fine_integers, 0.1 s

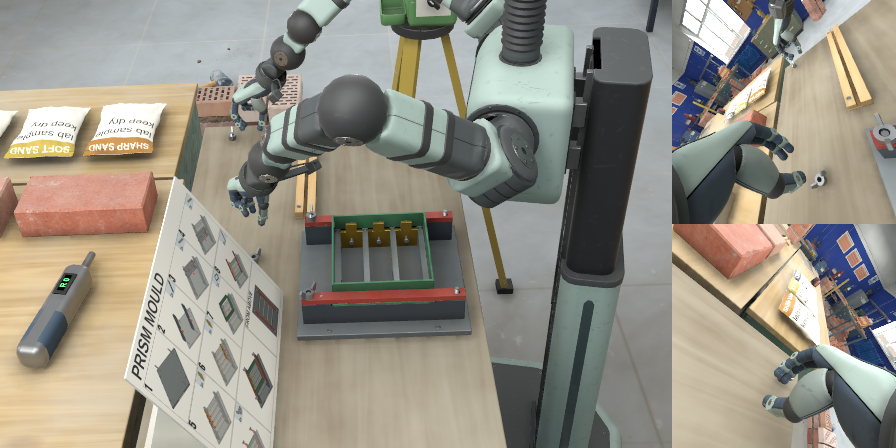R 604 -193 66, -1 -1 -100, 100 -9 -1, 25, tips 12 20 104, 19 58 105, 5 58 105, -8 34 55. L 492 149 102, 0 -1 -100, -76 65 -1, 26, tips 13 -20 104, 20 -58 105, 5 -58 105, -8 -34 55. Base. Camera 44 1317 1065, 19 -76 -63, -98 -21 -5
60432,-19308,6562,-23123,-21216,223,2517,1243,2049,10405,1943,5804,10520,527,5849,10501,-840,3368,5521,49211,14887,10210,13162,-28474,121,2562,1281,-2013,10418,1970,-5830,10519,506,-5840,10528,-836,-3383,5513,0,0,0

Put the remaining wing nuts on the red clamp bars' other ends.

64025,-21623,5876,-21336,-23111,158,2522,1258,2042,10403,1942,5810,10518,525,5912,10502,-838,3368,5531,50042,15485,7734,14631,-27741,119,2538,1287,-2099,10415,1967,-5836,10517,503,-5846,10525,-834,-3382,5523,-3,-1,-5
